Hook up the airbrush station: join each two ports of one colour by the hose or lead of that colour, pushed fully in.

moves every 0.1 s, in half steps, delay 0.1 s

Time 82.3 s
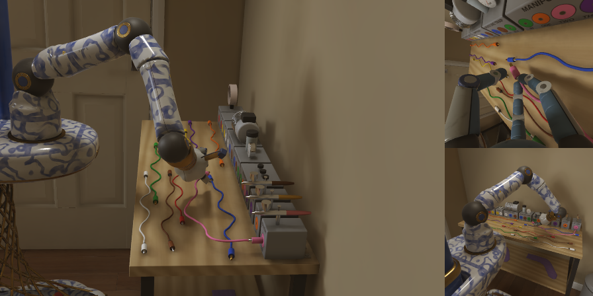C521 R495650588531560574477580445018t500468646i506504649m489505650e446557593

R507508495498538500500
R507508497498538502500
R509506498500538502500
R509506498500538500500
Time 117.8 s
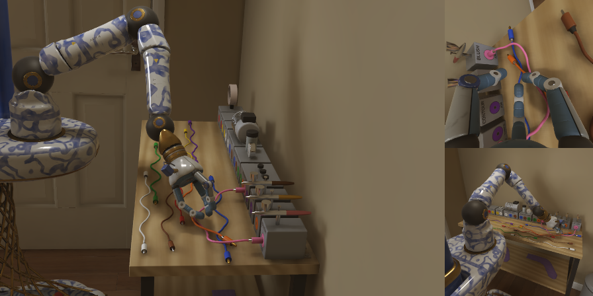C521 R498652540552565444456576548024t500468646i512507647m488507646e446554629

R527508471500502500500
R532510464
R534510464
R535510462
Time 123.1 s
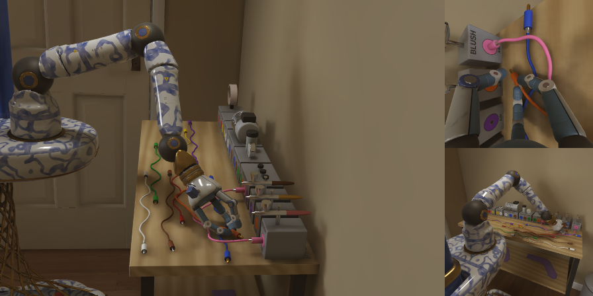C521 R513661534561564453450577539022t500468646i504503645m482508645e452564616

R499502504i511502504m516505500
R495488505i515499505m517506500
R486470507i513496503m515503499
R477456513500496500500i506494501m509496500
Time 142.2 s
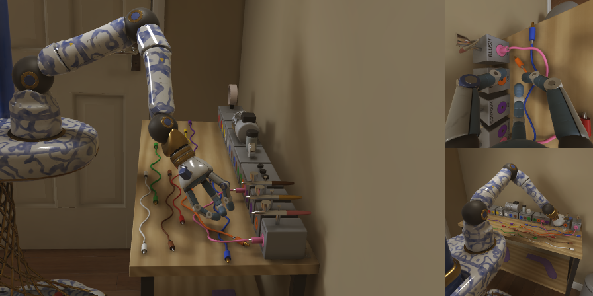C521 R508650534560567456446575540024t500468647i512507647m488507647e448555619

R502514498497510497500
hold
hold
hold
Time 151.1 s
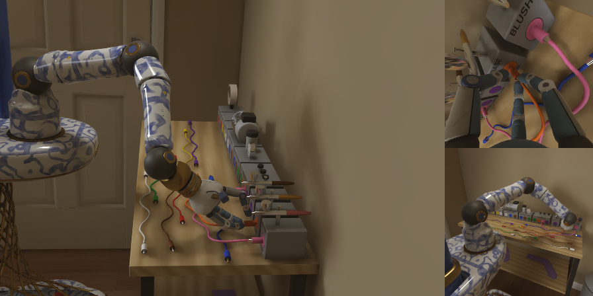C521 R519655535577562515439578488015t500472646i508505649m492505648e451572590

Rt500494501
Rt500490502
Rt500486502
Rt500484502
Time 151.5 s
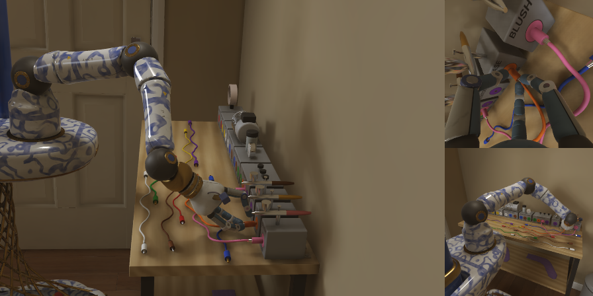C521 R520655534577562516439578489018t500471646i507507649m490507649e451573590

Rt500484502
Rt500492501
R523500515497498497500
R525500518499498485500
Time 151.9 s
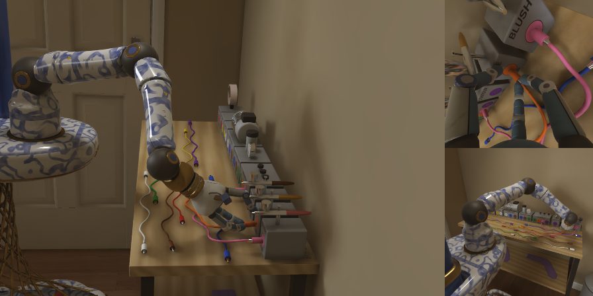C521 R520655534577562516438578490026t500460648i506508648m489507649e451573590

R528500520502498470500
R530500521504498462500
R533502519502498462500t500514497m514492493
R533502517500498473500t500523495m513491494
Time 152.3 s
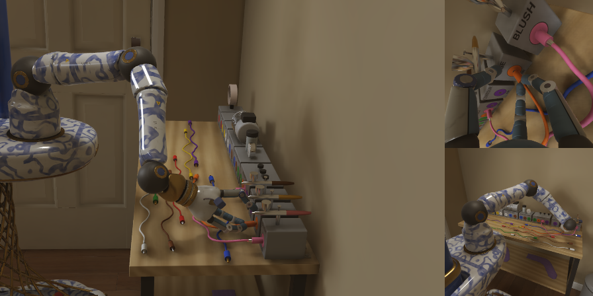C521 R521655535587546518454589494030t500459648i508510649m490511649e450575586

R534502515t500526493
Rt500510497
Rt500492502i491494496
Rt500485504
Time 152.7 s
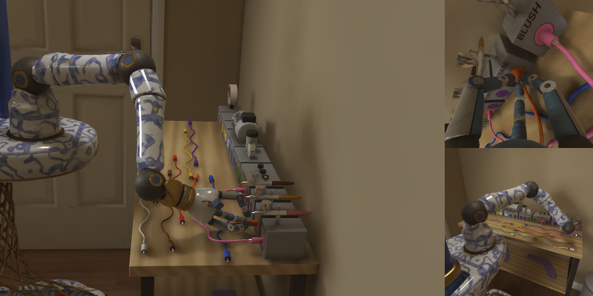C521 R522655535590540518460592493012t500484642i507509648m488509650e450577584

hold
R526504512
R516504512
R506502509t500495502i493495497
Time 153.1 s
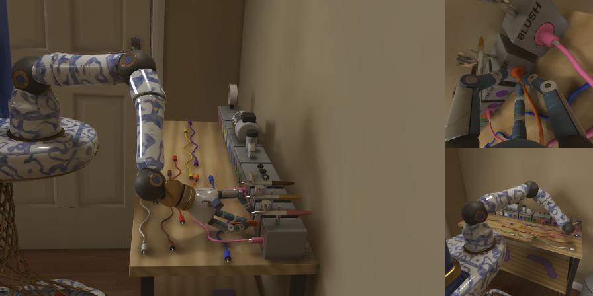C521 R522655536590540518461592493021t500471646i507508648m489509650e450577584

R500502508
R496502507t500498501i491496496
Rt500501500i489497496m511495495
R501502504m508497496
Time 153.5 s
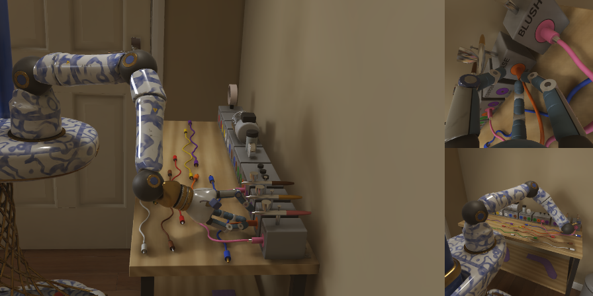C521 R521655536590539518462592492020t500467647i511507650m493504648e450577584

Ri487496495m507498497
hold
Ri502502498m496502500
Ri510506499m493504500
Ri510506499m491506500
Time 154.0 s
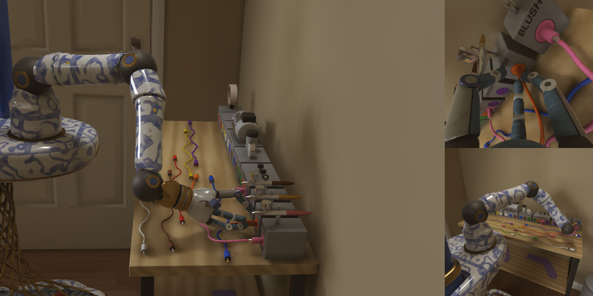C521 R521655537590539518462592492023t500468647i514508649m491505648e450577584

Ri509506498m496503500
Ri497498498m501500500
Ri493496498m502499499
Ri492495499
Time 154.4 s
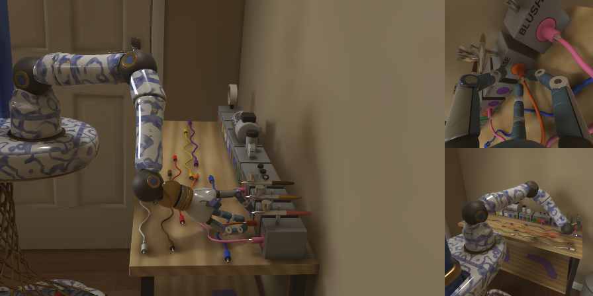C521 R521655537590539518462592493029t500468647i518511647m488507648e450577584

Ri495497500
hold
Ri498499500
Ri497498500
Ri496498499
hold
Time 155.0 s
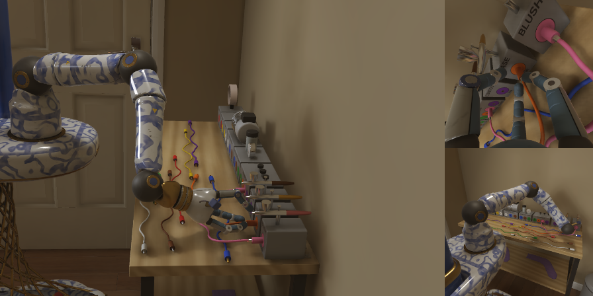C521 R521655537590539518462592493024t500468647i512507647m489507647e450577584

R498498502i496498498
R489478506500498500500i496498497
R477460513500494500500i496498496
R471462533499482504500i499500499
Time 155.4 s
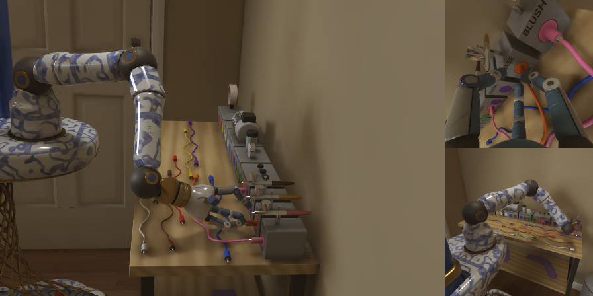C521 R519651537590539519462592492022t500468647i509505646m489507647e450575585

R471478551498470508500i502501502
R473490562498464508500i503502502
R472498564498462508500
R474500564496462507500
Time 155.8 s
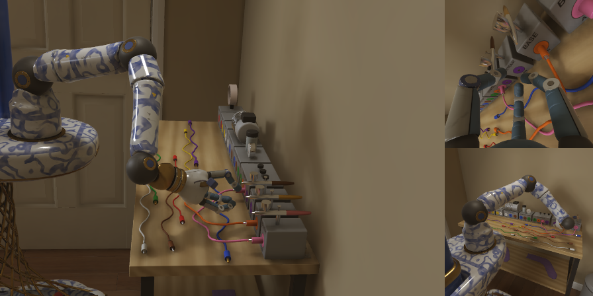C521 R512647549582543536460590483023t500468647i511506646m488507647e449569588

R476500566496462507500e507498524
R476502566496462507500
R477502569496460507500
R476500566494462507500
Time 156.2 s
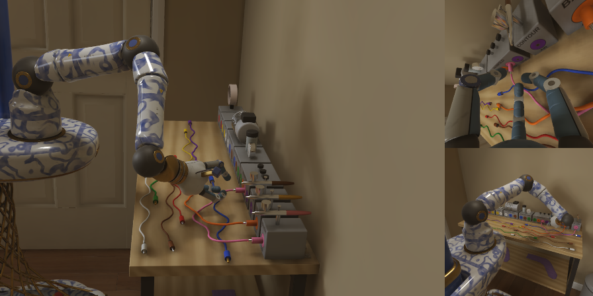C521 R507647564567549555462587469023t500468647i511507646m488507647e451569592

R476502566495462505500
R477502569495462505500
R476502566495462505500
R476500566493462505500
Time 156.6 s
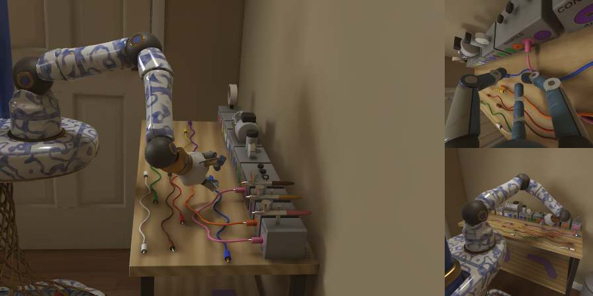C521 R501647579548554569469584455023t500468647i511507646m488507647e452568599

R477502569493462505500e497478532
R475506568493462505500e495476532
R476510564493464503500e498486536
R476514564493464503500e501494545
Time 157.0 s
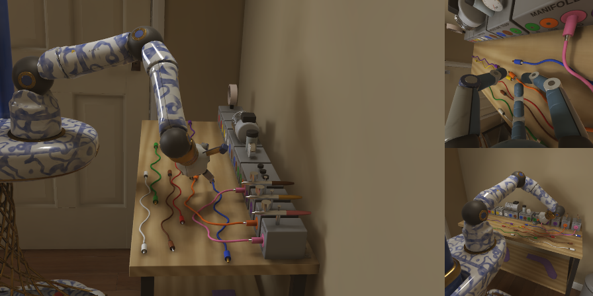C521 R495648593526560576481580444023t500468647i511507646m488507647e452565606

R476520562493466503500e502500547
R479520551493472503500
R484518537496480501500
R492512521
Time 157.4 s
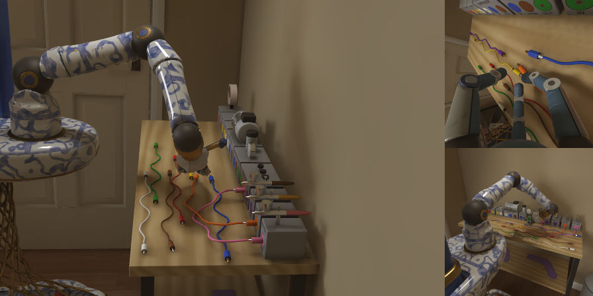C521 R490651606508564577493577437023t500468647i511507646m488507647e453565615

hold
R500502500
R500502500
R502504502
R505512515500504500500
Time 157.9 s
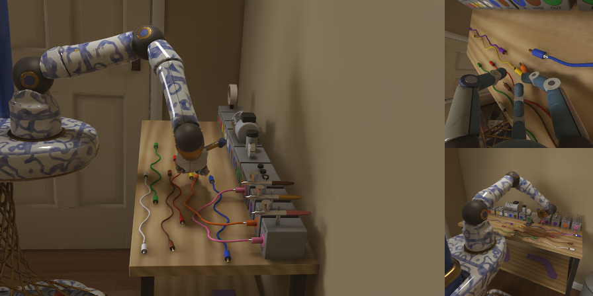C521 R489652607506564577495577436023t500468647i511507646m488507647e453566617

R508520528500506500500
R508526528500508500500
R508530518498510500500
R504528509
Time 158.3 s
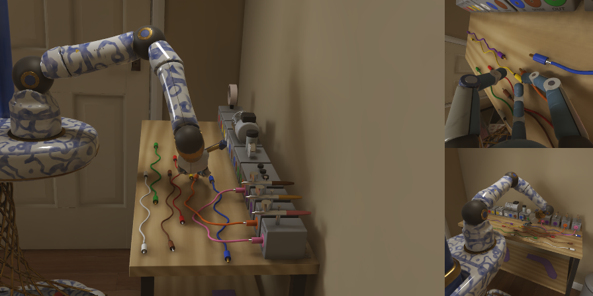C521 R491656612509564576492577437023t500468647i511507646m488507647e453566620

R503522505500506500500
R511512498500510500500
R521504496500514500500
R526502495500518500500
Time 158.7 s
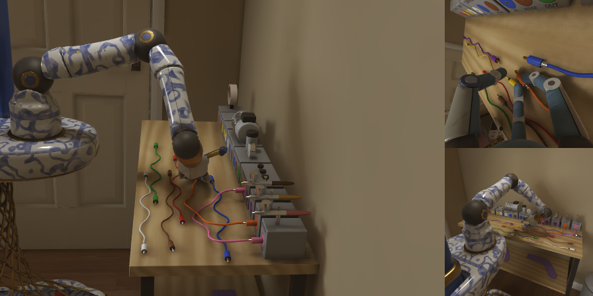C521 R492660613514564576488577437023t500468647i511507646m488506647e453568620

R524502495500518500500m500502499
R513500488m500503499
R501500484e498498498
R496504481m500501500
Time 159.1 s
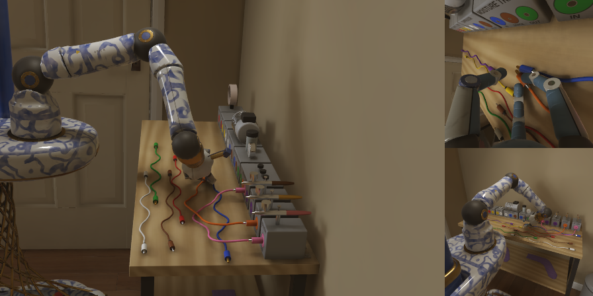C521 R497660612521564574481577439024t500468647i511507646m488507646e453567619

R494508480m500499501
R496510483
R496512489
R497512495
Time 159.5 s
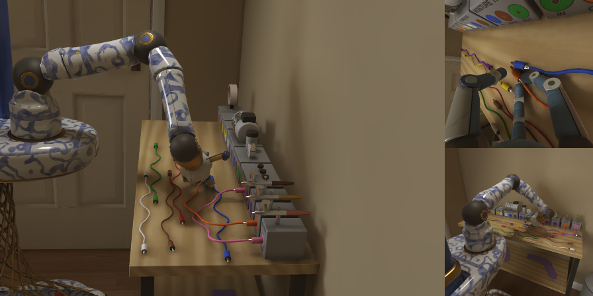C521 R496661608521564574481577439024t500468647i511507646m488508647e454569617

R498510498
hold
Ri501501501
Ri501502502
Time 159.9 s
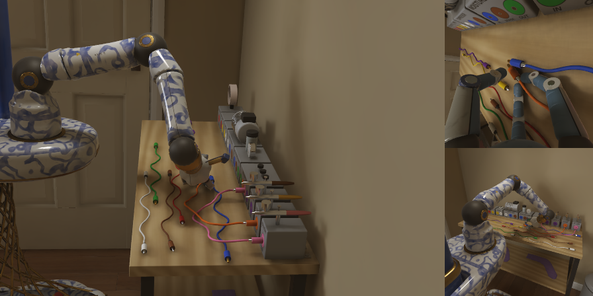C521 R496662607521564574482577439023t500468647i511506646m488506647e454570616

Ri502504502m501502500
Ri492498499m509497497
Ri486495496m516493494
Ri484495495
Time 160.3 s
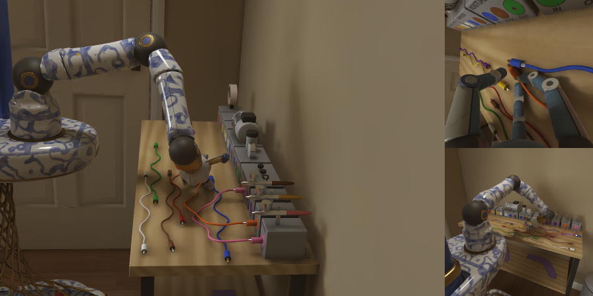C521 R496662607521564574481577439018t500468647i508504647m491505646e454571616

Ri489496495m513495495
Ri486497491
Ri485499491
Ri483501490
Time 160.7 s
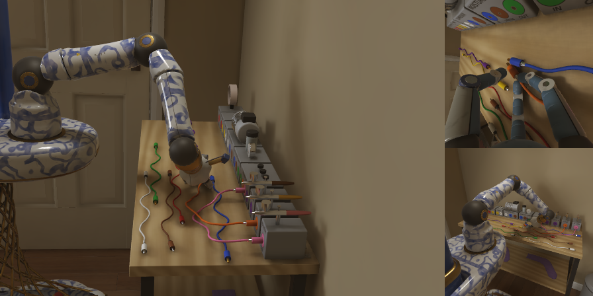C521 R496662607521564574481577439016t500468647i509501647m493502647e454571616

Ri481503490
Ri479504489
Ri477504487
hold
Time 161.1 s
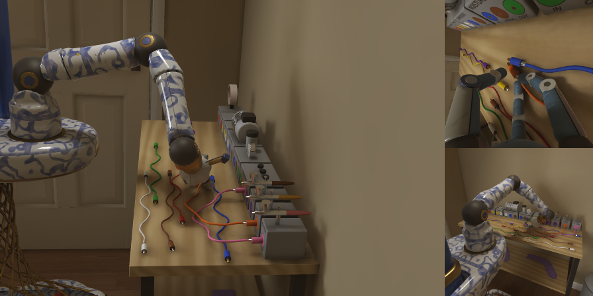C521 R496662607521564574481577439016t500468647i507504647m493504647e454571616

Ri477502486
Ri476500486
R500500500i475499485
R500486500i475498484
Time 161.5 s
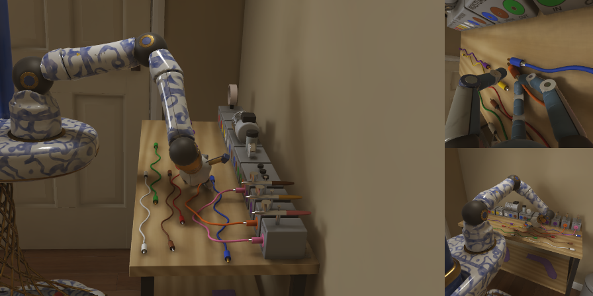C521 R496662607521564574481577439016t500468647i506504646m493504647e454571616

R500470500
R500466500i475497484
R500470500i476497484
R500484500500500500500i476497485
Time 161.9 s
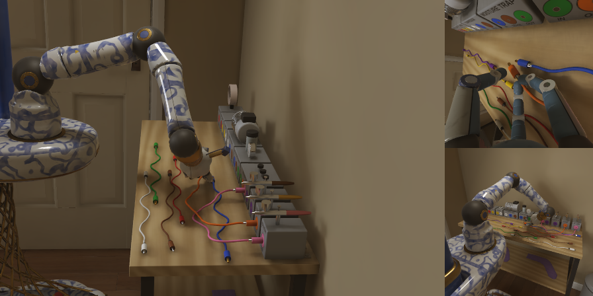C521 R496656607522564574481577439016t500468647i506504646m492503647e453566617

hold
hold
R500502500i477497485
R500500498
R504488493502504498500
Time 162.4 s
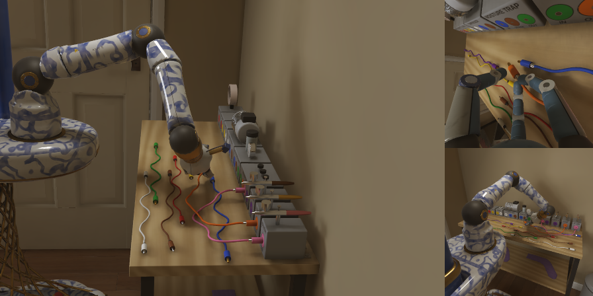C521 R496654607522564574481577439016t500468647i505504646m492503647e452565618

R509478486504510499500i478496485
R507480485504522499500i478496486
R503486486504530499500e488472508
R501492488505534497500m512497494
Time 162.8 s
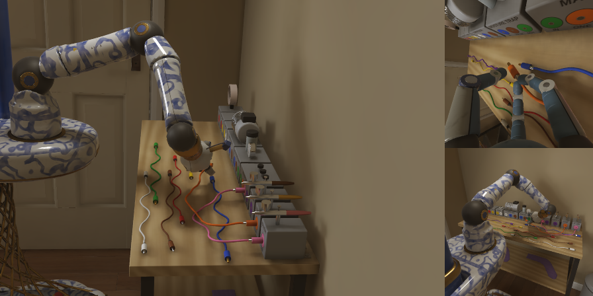C521 R497650604528562573477578442015t500468647i506503646m492503647e451562616

R501496488503534497500i479497486
R501500488502536498500
R501502486500536500500i480498487
R499506485500534502500i480499487
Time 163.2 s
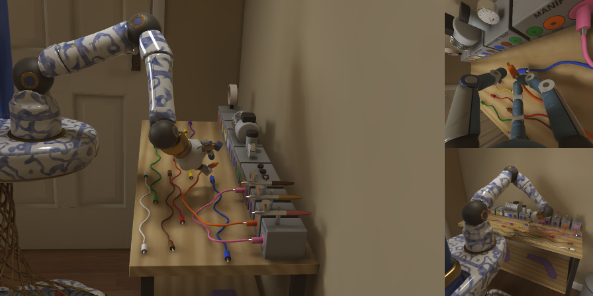C521 R498649601548560564464580452015t500468647i505503646m492502647e449557618

R501506486498534502500
R501508488498536502500i481499488
R502510490498536502500i481500488
R504510489498536502500
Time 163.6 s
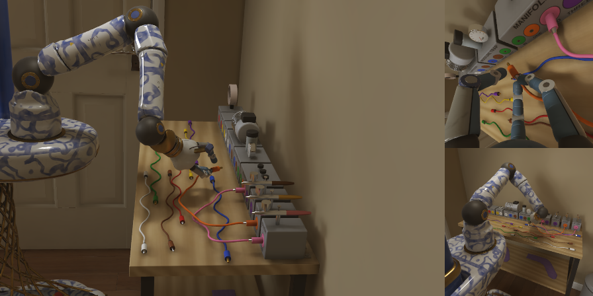C521 R499650598563561549452580463015t500468647i505503646m492502646e447553621

R506512489498534502500e489486532
R508512491500536502500
R509512494500536502500
R509510494498534502500
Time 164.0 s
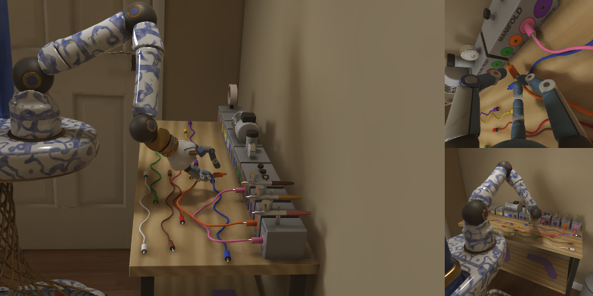C521 R500652595573562531443579476015t500468647i505503646m492503646e445551627

R511512494498532500500
R521514496500522498500
R529514498500510498500i480500487
R521508496
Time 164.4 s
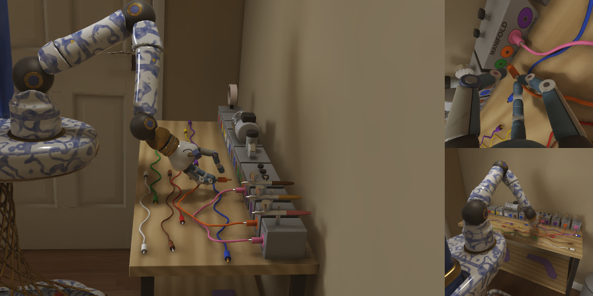C521 R504654593578561514439579490015t500468647i505503646m492503646e444551632

R506504499498502500500i479499487
hold
Ri478499486
Ri478498486
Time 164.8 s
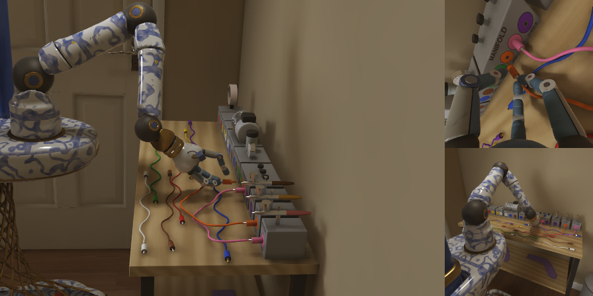C521 R506654593578561512440579490015t500468647i506503646m492503646e444552633

Ri477498485
hold
Ri476497485
R500502498
R505502495
R510502490i477498485
R514502491
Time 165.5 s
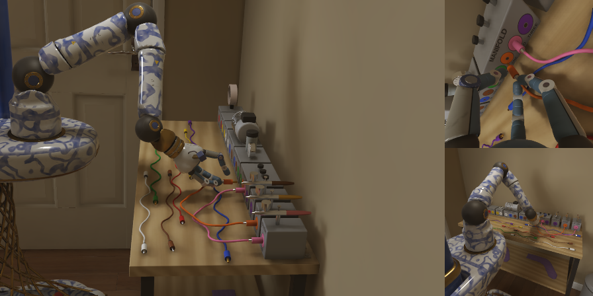C521 R507654592578561512440579490015t500468647i505503646m491502646e445552632

R513504495i478499486
R510504500
R507506504
R507508506i479500487
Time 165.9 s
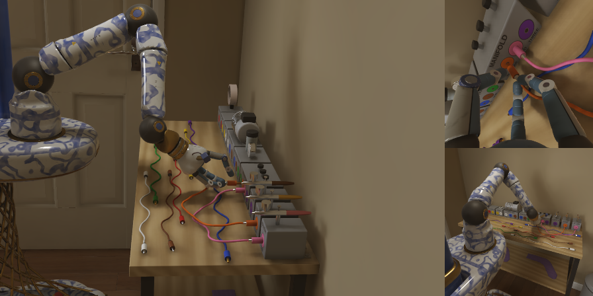C521 R510655591578561512440579490015t500468647i505503646m491502646e445553631

R507508506
R505508505
R505506505i480500487
R506504501
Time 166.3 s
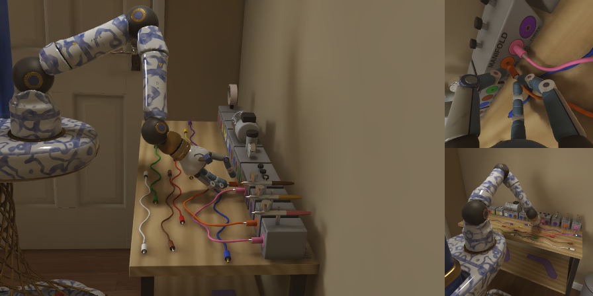C521 R511656593578561512440579490015t500468647i505503646m491503646e446554632

R506500499500500502500i480501488
R509498498499498504500
R509498498499496504500i480500487
R509498498500496502500i480498487
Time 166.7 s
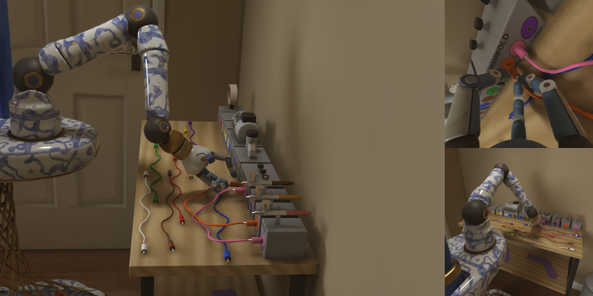C521 R512656592577563513438578489016t500468647i505504646m492504647e446554632

R506500499m514495494
Ri479495486m514494494
Ri479494485
R504502501503500497500i478493485
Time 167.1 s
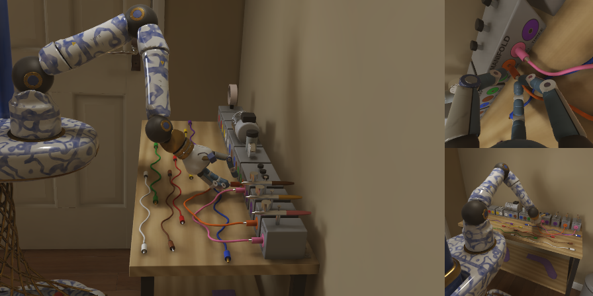C521 R512655592576563514438577489016t500468647i506504646m492504647e445554631

R507504504505500485500i478493485
R514506503506500471500
R516506501506500462500
R516504501506500462500i497499498
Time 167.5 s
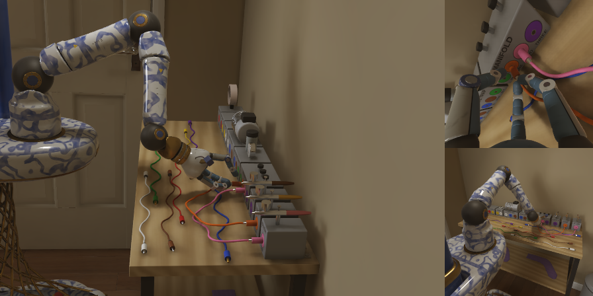C521 R513655592586549516452587492016t500468647i506503645m492502647e449560629

R522504503503500474500i495498497
R526504503503500486500i493497495
Ri489495494
R524502501i486493492
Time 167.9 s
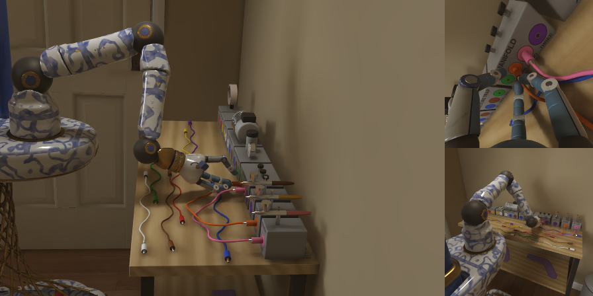C521 R514655592591539517462592493017t500468647i508504645m493504646e451565627

Ri483492491
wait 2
R528502504
R534504505
R538504506
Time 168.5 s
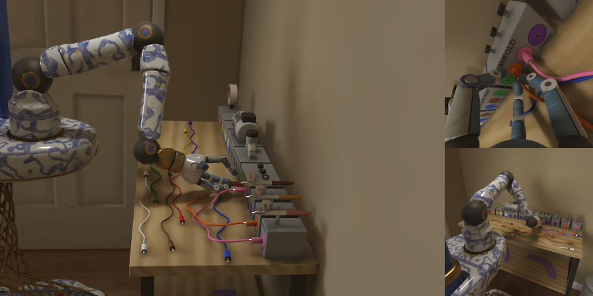C521 R514655592591539517462592494016t500468647i507504645m492503646e451565627

R538504506i497498500
R527500506i499493500
Ri499490500
Ri494487497
